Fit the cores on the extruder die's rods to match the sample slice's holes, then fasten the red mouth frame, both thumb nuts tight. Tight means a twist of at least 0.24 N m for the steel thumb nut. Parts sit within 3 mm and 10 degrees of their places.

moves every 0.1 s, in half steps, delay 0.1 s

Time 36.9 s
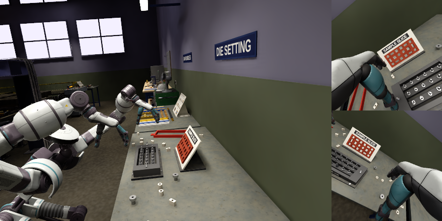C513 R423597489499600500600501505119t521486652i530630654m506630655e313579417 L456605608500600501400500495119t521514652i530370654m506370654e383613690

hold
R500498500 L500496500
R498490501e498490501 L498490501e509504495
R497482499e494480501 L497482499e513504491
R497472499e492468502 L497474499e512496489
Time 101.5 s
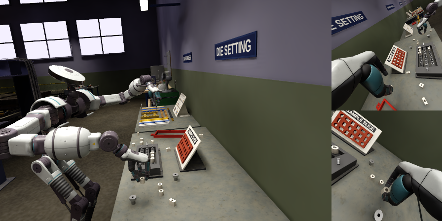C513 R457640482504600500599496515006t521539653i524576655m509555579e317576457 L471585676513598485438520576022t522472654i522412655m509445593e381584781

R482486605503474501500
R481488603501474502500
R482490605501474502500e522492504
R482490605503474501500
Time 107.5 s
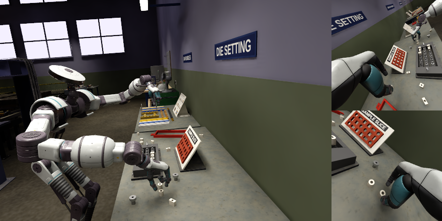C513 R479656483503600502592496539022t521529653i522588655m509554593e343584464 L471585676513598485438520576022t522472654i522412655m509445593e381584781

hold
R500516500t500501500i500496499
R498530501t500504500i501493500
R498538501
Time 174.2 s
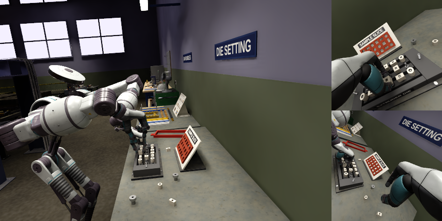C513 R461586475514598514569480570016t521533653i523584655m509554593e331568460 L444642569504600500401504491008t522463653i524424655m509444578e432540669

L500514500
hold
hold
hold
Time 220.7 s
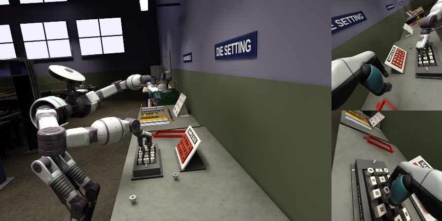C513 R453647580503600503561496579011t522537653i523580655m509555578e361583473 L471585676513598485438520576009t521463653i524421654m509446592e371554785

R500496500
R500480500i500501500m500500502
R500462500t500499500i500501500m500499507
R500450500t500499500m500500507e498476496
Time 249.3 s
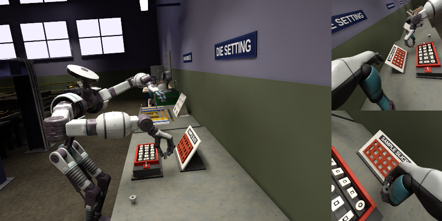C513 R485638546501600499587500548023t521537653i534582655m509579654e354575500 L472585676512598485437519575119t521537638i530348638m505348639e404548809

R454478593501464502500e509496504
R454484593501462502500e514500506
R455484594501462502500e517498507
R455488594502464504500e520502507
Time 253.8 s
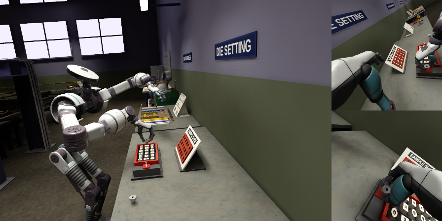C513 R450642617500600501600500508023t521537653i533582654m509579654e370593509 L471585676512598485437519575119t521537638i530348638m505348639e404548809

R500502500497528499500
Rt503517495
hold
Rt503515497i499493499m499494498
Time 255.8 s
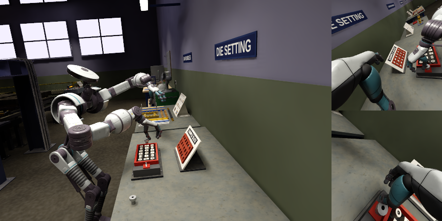C513 R463641622506600502591494540037t526534651i534591654m509591654e375594512 L472585677512598485437519575119t521537638i530348638m505348639e403548809

R480506476502468499500t490489501
R474504485500470500500t495486502
R469502496500470500500t500487502
R468500504500470500500t503491502
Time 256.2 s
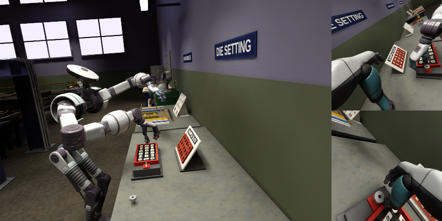C513 R459642618505600503580494559045t513526652i534591654m509591654e369591508 L472585676512598485437519575119t521537638i530348638m505348639e404548809

R470500512501470502500t505495501
R473500517501470502500t506499501
R478500526503470501500t506501501
R482502530501472502500t507504501
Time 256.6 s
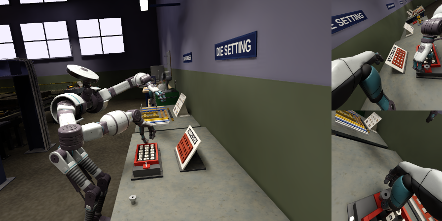C513 R452642621505600504565494576054t516517653i534591654m509591654e366590506 L472585676512598485437519575119t521537638i530348638m505348639e404548809

R492502532500472500500t507507500e525498514
R499500532500470500500t505509499
R506500528501470502500t502511499
R514502522501470502500t499512499
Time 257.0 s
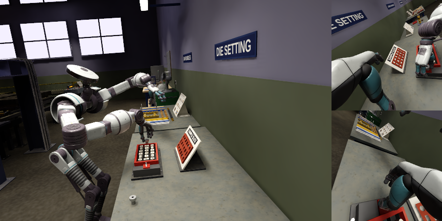C513 R450642627503600505547494588053t526518654i534591654m509591654e370590509 L471585676513598485437519575119t521537638i530348638m505348639e404548809

R521502514500470500500t496510499
R525502505500470500500t493508499
R526502493500474500500t490503499
R523504483500478500500t489498500
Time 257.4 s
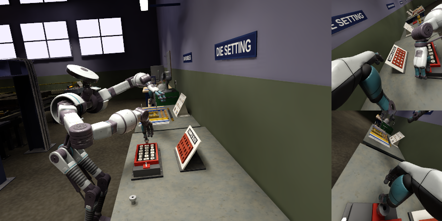C513 R453642631502600506527494596038t528533652i534591654m509591654e377592513 L471585677513598485437519575119t521537638i530348638m505348639e404548809

R517504477500486500500t490493501
R512504471t493489501e496496497
R504504469t496487502
R494504472t500485502
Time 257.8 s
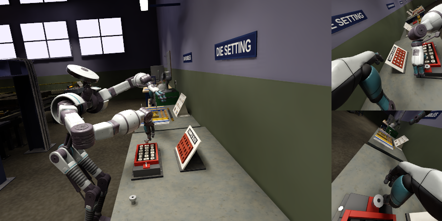C513 R457642626502600506519494598038t516533652i533591654m509591654e378593514 L472585676512598485437519575119t521537638i530348638m505348639e404548809

R485504476t502488501
R480502479t505491501
R475500488t507495501
R473500496t508498501
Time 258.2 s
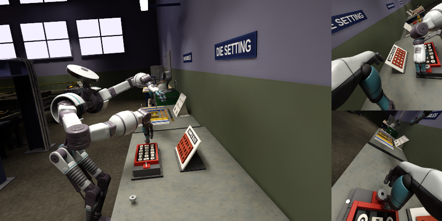C513 R454642622502600506519493598052t515519653i534591654m509591654e374592511 L472585676512598485437519575119t521537638i530348638m505348639e404548809

R473500505t507502500
R477500512t505505500
R484502520t503507500
R490502524t501507500
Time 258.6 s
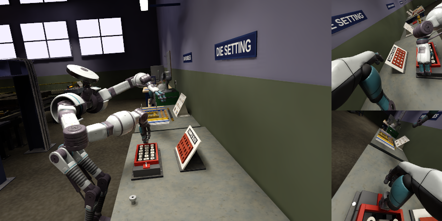C513 R448642623502600506519494598053t524518654i534591654m509591654e371592509 L471585676512598485437519575119t521537638i530348638m505348639e404548809

R498500526t500508499e516496509
R506500528t499510499e523496513
R516500525t497510499
R524500519t495509499
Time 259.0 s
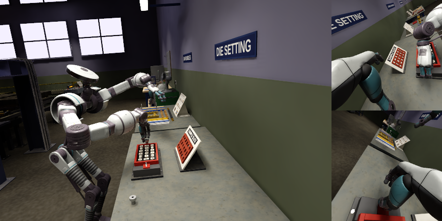C513 R448642628501600506520494598049t527522654i534591654m509591654e374592511 L471585676513598485437519575119t521537638i530348638m505348639e404548809

R530498509t492507499
R532500501t490503499
R532502492t489499500
R529504482t490494500
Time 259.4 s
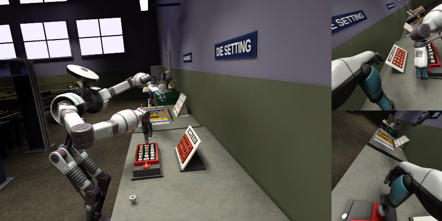C513 R453642631501600506520494598037t524534652i534591654m509591654e378593514 L471585677513598485437519575119t521537638i530348638m505348639e404548809

R521504475t492491501
R512504471t495488501
R504502469t499487502
R496502471t502487502
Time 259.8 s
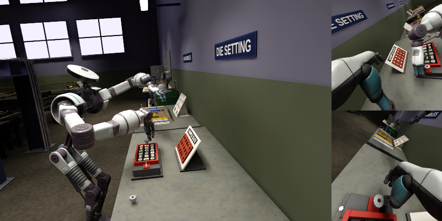C513 R456642626502600506519494598040t514531652i534591654m509591654e378593514 L472585676512598485437519575119t521537638i530348638m505348639e404548809

R487502475t505490501
R481502481t507493501e478490485
R475500488t508496501
R473500496t508500501
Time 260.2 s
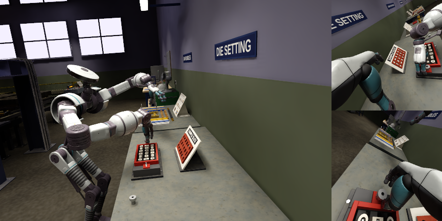C513 R454642622502600506519493598052t516519653i534591654m509591654e374592511 L472585676512598485437519575119t521537638i530348638m505348639e404548809

R473502505t507503500
R479500511t504505500
R486500512t503506500
Rt502508499
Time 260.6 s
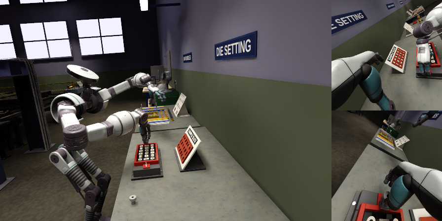C513 R449642623502600506519494598054t523517654i534591654m509591654e371592509 L471585676512598485437519575119t521537638i530348638m505348639e404548809

Rt501509499
Rt500509499
Rt499509499
Rt498509499
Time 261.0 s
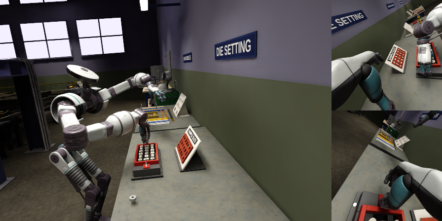C513 R448643623502600506520494598050t524521654i534591654m509591654e371592509 L471585676512598485437519575119t521537638i530348638m505348639e404548809

Rt498510499
Rt497510499
Rt496510499
hold
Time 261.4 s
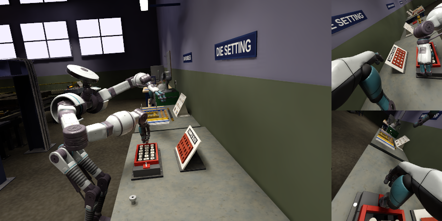C513 R448643623501600506520494598048t525523654i534591654m509591654e371592509 L471585676513598485437519575119t521537638i530348638m505348639e404548809

Rt495510498
R502500508
R501500518t495510498
R503498526t494510498
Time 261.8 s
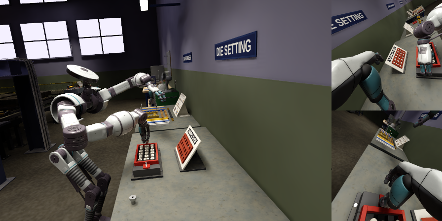C513 R447643623501600506520494598048t524524653i534591654m509591654e371592509 L471585676513598485437519575119t521537638i530348638m505348639e404548809

R507498530
R517498527t493510498
R525500521t493507499
R530500513t491504499
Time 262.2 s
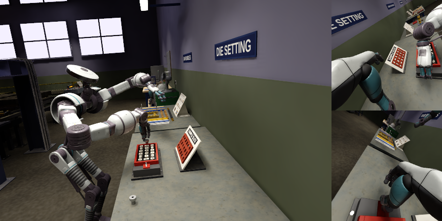C513 R448642629501600506520494598039t524532652i534591654m509591654e375593511 L471585677513598485437519575119t521537638i530348638m505348639e404548809

R531500504t493498500
R529500496t495495501
R525502487t497492501e507494505
R521502480t498490501
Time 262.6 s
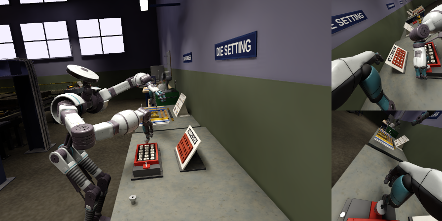C513 R454642630501600506520494598036t517535652i534591654m509591654e379593514 L472585676513598485437519575119t521537638i530348638m505348639e404548809

R515502474t500488501
R507504471t502487502
R497504470t504487502
R488502473t505489502
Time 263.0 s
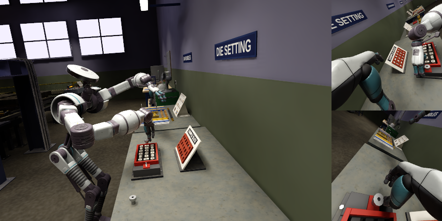C513 R457642625502600506519494598043t515528652i534591654m509591654e378593513 L472585677512598485437519575119t521537638i530348638m505348639e404548809

R480502479t507492501
R476500486t508496500
R474500494t508498500
R474500503t508502500
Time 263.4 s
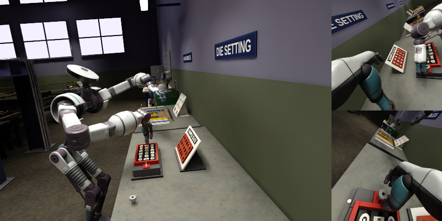C513 R453643621502600506519494598054t519517653i534591654m509591654e373593511 L472585676512598485437519575119t521537638i530348638m505348639e404548809

R474502512t506505500
R480502518t504507500
R487502523t502507500
R498500526t500508500e516496509
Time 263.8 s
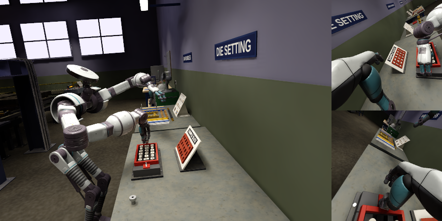C513 R448643624502600506520494598053t525518654i534591654m509591654e371593509 L471585676512598485437519575119t521537638i530348638m505348639e404548809

R504500528t499509500
R512500526t497509499
R520500521t495508499
R527498513t493506499
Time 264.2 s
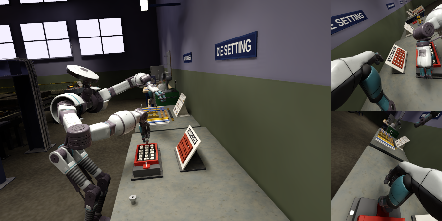C513 R448643629501600506520494598046t528525654i534591654m509591654e375593511 L471585676513598485437519575119t521537638i530348638m505348639e404548809

R531500504t491503499
R533502494t490499500
R531502486t490495500
R524502478t492491501
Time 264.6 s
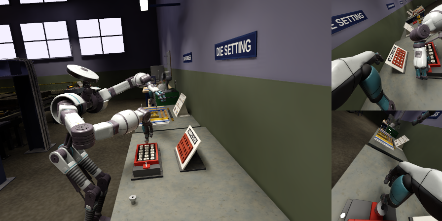C513 R454642630501600506520494598036t523535652i534591654m509591654e379593514 L471585677513598485437519575119t521537638i530348638m505348639e403548809

R514504472t494489501
R506504469t497487501
R497504470t500486502e482494487
R489504472t504484502
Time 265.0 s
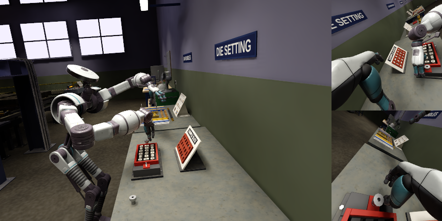C513 R456642626502600506519494598040t514531652i534591654m509591654e378593514 L472585677512598485437519575119t521537638i530348638m505348639e404548809

R482502475t506487502
R475502484t508493501
R474500494t508496501
R470502500t511495501
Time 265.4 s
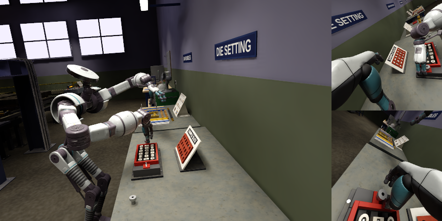C513 R453643622502600507519493598048t512523652i533591654m509591654e373593511 L472585676512598485437519575119t521537638i530348638m505348639e404547809

R468502508t516495502
R467500515499502503500
R471500522t522500502
R486504528t519508500
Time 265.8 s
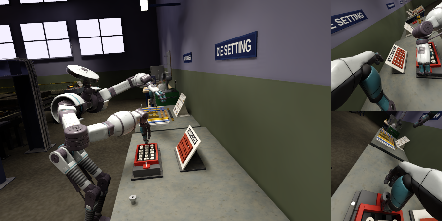C513 R448642623502600506518494598058t520513654i533591654m509591654e372592510 L472585676512598485437519575119t521537638i530348638m505348639e404547809

R504504528t509508499
R515502524t498506499e523496513
R521500518t491504500
R522498511t492502500
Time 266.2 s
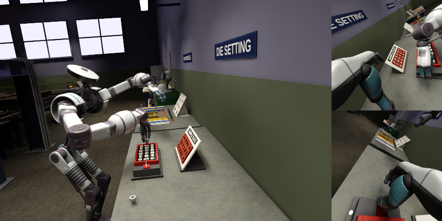C513 R449643629501600506519494598049t533522653i533591654m509591654e375593512 L472585676512598485437519575119t521537638i530348638m505348639e404548809

R529498503t490502500
R534500495t488500500
R536502487t483500500
R533502478t480498500
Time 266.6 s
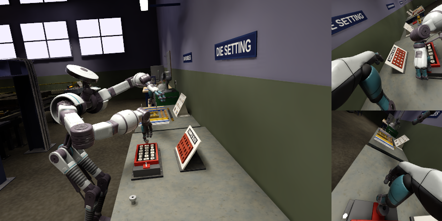C513 R452642631501600506521494598043t536528653i533591654m509591654e378593514 L471584677513598485437519575119t521537638i530348638m505348639e404548809

R529504469t477494500
R520506462t474490500
R506510460t480483500
R492508468t490483501
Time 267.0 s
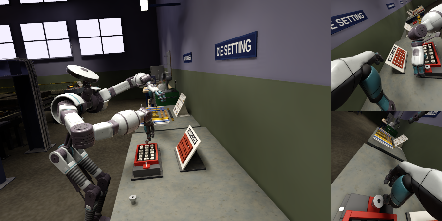C513 R456642626501600506520494598038t513533651i534591654m509591654e378593514 L472585677512598485437519575119t521537638i530348638m505348639e403548809

R481500478t502492501
R475498488t511501501
R475500495t510500501e483492489
R477500503t510503501e489488492
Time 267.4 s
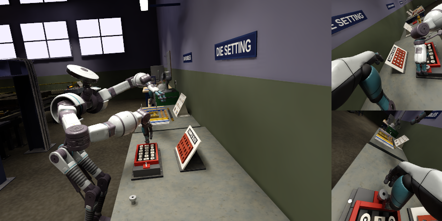C513 R452643621502600506520494598050t513521653i534591654m509591654e373593510 L471585676513598485437519575119t521537638i530348638m505348639e404548809

R474500512t512505501e493496495
R471502509t513507500e490500494
R467504497t511510500
R483504486496500502500t509511499
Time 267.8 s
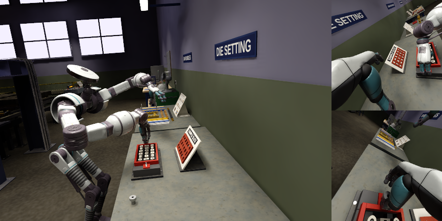C513 R447643622502600506519494598050t522521653i534591654m509591654e371592509 L472585676512598485437519575119t521537638i530348638m505348639e404548809

R520502473490500503500t500503500
R536502478490500503500t496498500
R524502489t495497500
hold
